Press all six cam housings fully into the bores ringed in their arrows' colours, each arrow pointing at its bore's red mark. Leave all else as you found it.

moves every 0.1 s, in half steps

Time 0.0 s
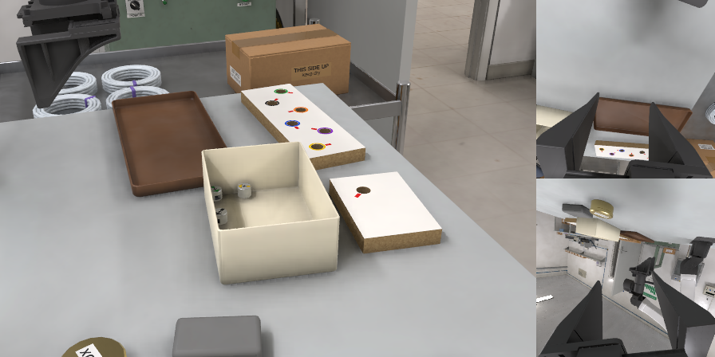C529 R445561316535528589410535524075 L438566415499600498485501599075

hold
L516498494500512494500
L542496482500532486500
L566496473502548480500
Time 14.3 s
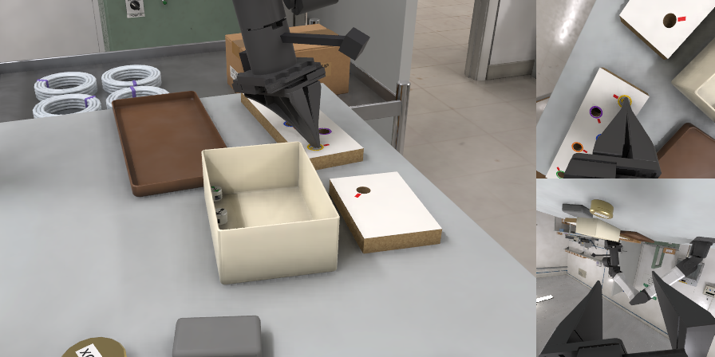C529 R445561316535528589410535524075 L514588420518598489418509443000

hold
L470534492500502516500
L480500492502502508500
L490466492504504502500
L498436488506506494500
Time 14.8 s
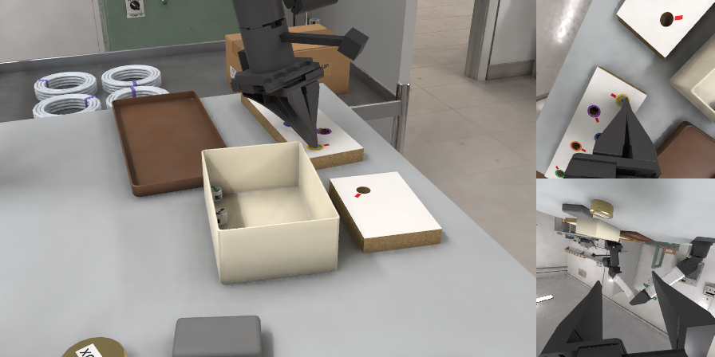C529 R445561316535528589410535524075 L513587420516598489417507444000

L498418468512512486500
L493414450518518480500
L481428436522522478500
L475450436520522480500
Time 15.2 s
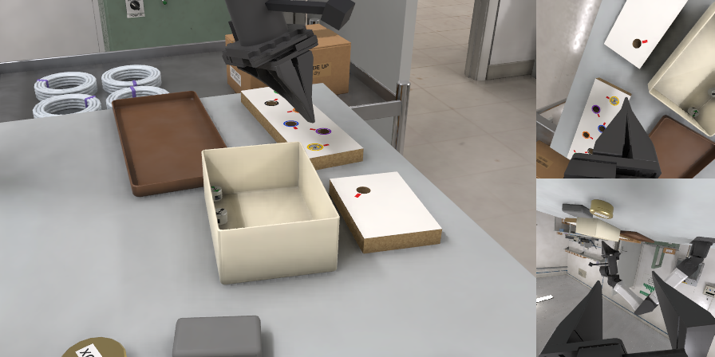C529 R445561316535528589410535524075 L512575410526596497414522455000

L477474440516522488500
L479492446510520496500
L481500452508518504500
L480502458506516510500
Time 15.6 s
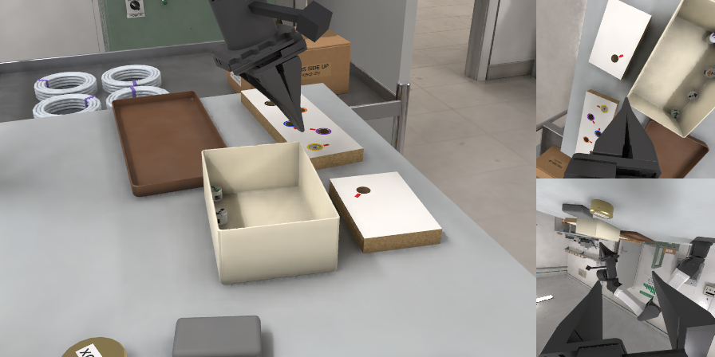C529 R445561316535528589410535524075 L508574401527596500409525467000

L482500458504516514500
L488498456504518518500
L489502444502522524500
L481506434500524530500
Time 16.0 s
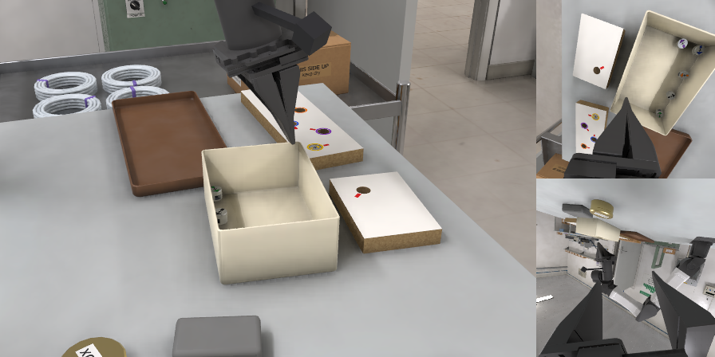C529 R445561316535528589410535524075 L505573392515599498404514478000

L475508436500524532500
L475506446498520530500
L482504458498516524500
L488504468498512516500
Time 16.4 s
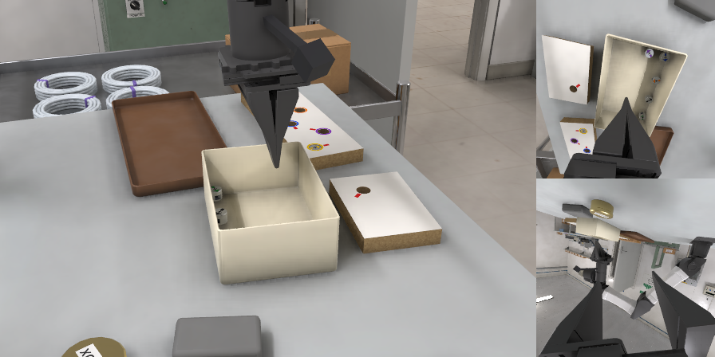C529 R445561316535528589410535524075 L501573383497600497401497489000

L494504478498508508500
hold
hold
hold
L496510478500502500526
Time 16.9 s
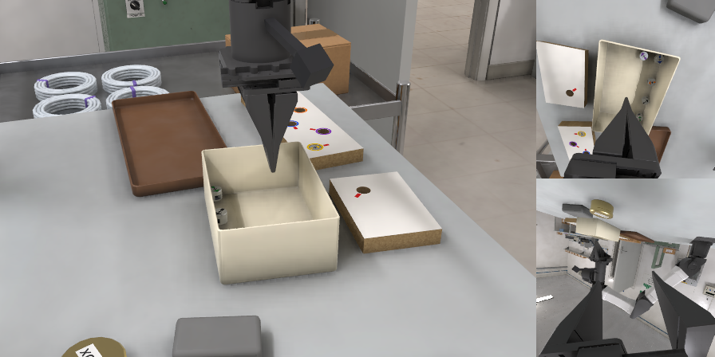C529 R445561316535528589410535524075 L501573382496600497401495490000

L492514462500500496500
L491524450
L491528450
L492534454502498500500
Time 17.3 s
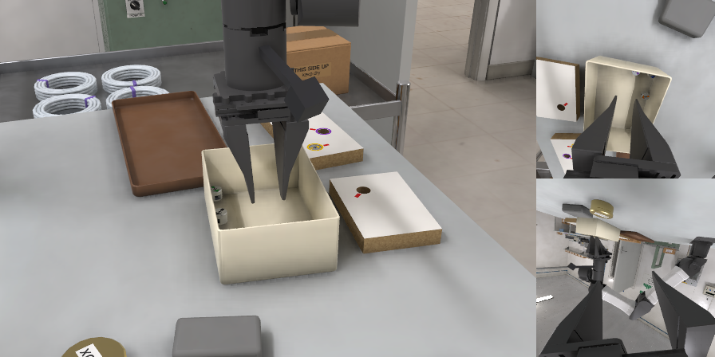C529 R445561316535528589410535524075 L499578374496600497401496490026

L488546460504498504500
L488552466
L490556474
L492554482
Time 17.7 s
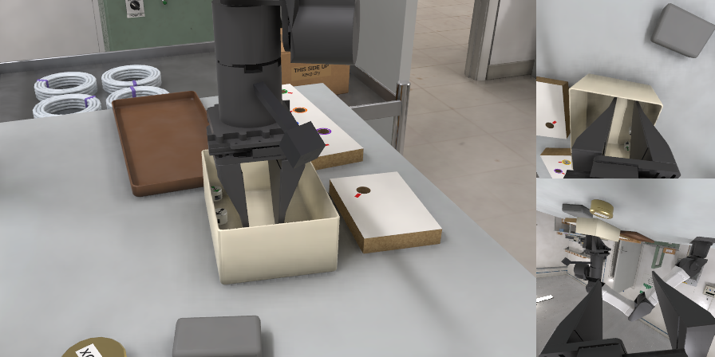C529 R445561316535528589410535524075 L498584368496600498401496490026

L494548488
L494534494502500504500
hold
L496514498
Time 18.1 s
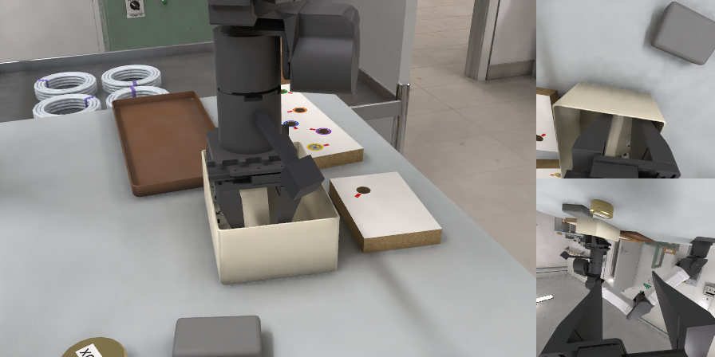C529 R445561316535528589410535524075 L498589367495600498401495490026

hold
L498514498502500502474
hold
hold
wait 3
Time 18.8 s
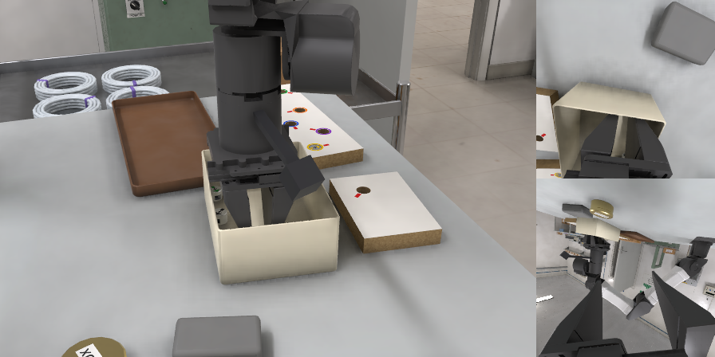C529 R445561316535528589410535524075 L498589367495600498401495490014

L494498522500506502500
L490482546498514500500
L489476560496524500500
L493474564496530498500
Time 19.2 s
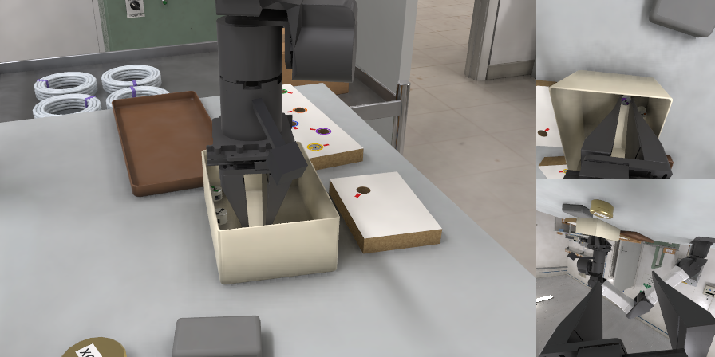C529 R445561316535528589410535524075 L497588374494600497400494501014

L495486554496532500500
L496496542496534500500
L498500532496536500500
L500504526496536500500
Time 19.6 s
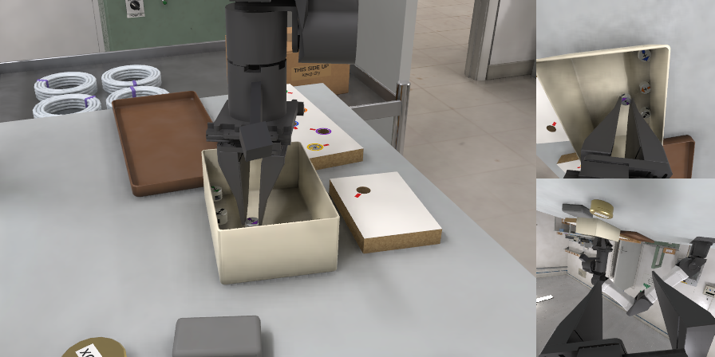C529 R445561316535528589410535524075 L496587382494600497403494523014

L500510520496536502500
L498514516496532504500
L498514512498522504500
hold
